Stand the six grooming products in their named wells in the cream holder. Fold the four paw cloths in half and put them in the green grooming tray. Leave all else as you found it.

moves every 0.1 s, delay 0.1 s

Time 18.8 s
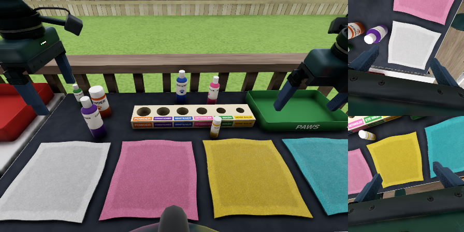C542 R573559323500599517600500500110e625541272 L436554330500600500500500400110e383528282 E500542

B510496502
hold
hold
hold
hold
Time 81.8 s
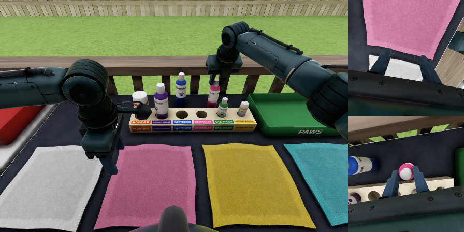C542 R541587397496593536599500510030e576544310 L466589312500600501500501400061e392535293 E500542

hold
R500500500500500500495
hold
R500500500500500500495
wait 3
R500500500500500500505
hold
hold
R500497500
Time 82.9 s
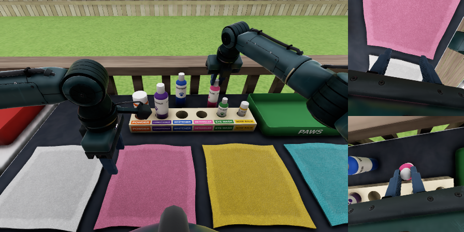C542 R541587397496593536599501510021e576544310 L466589312500600501500501400061e392535293 E500542

R499492500
R499485500
R499480500499500499500
R499476500
R498475500
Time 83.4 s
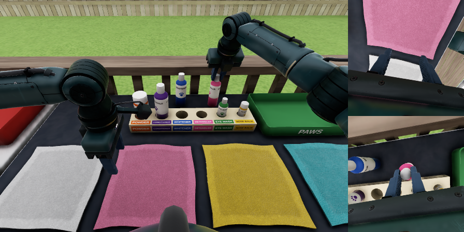C542 R541580397497594535599500510021e575541310 L466589312500600501500501400061e392535293 E500542

R497477498
R496481495
R492487489
R489494484
R487498481500499500500e514501496
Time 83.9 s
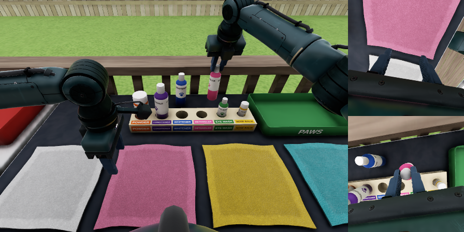C542 R538570394497593535600499510021e575536310 L466589312500600501500501400061e392535293 E500542

R486500479e513500497
R485500479500499500500
R485500480
R486501480500499501500
R488502481
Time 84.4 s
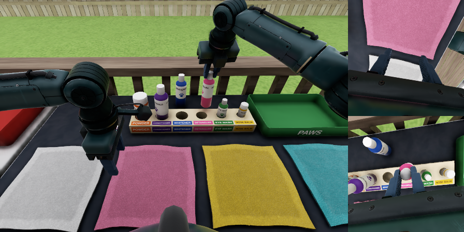C542 R531572383496593536599499512021e581538309 L466590312500600501500501400061e392535293 E500542

R491506485499499500500
R493509490
R496508494
R498506496
hold
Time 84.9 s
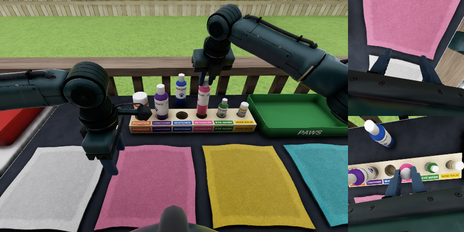C542 R527575376496594535599500513021e583541308 L466590312500600501500501400061e392535293 E500542

R500501499
hold
hold
R500500499501499500500
R501502498
R501504498
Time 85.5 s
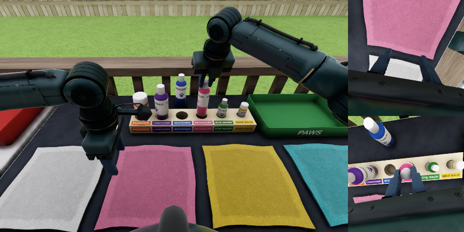C542 R527576375496593536599500513021e584542308 L466590312500600501500501400061e393535293 E500542

R500506500
R500507500
R500508500
R500508500
R500508500
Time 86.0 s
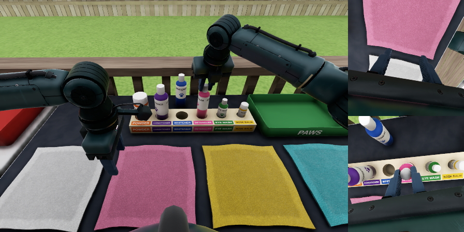C542 R527580375495593536599500513021e585544307 L466590312500600501500501400061e392535293 E500542

R500508500
R500508500
R500508500
R500507499
R500505499
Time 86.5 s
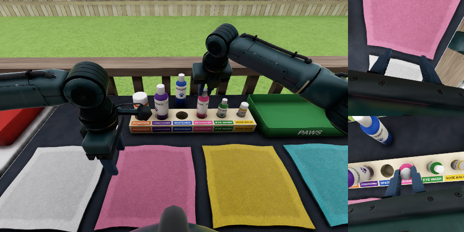C542 R527585375495593536599500513021e585546307 L466590312500600501500501400061e392535293 E500542

R500503500
hold
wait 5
R500499499
hold
hold
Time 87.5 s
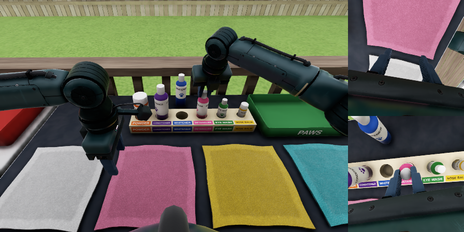C542 R527586375495593536599500513021e585547307 L466590312500600501500501400061e392535293 E500542

hold
R500500500500500500523
hold
hold
hold
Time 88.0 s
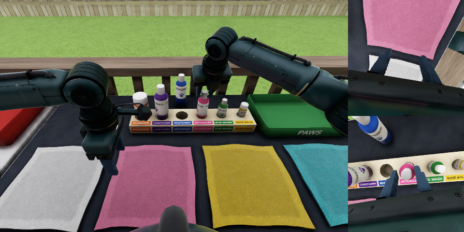C542 R527586375495593536599500513039e585547307 L466590312500600501500501400061e392535293 E500542

hold
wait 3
R500495499
R500490498
R501482497e503489500
R501477496500500500503e503486500
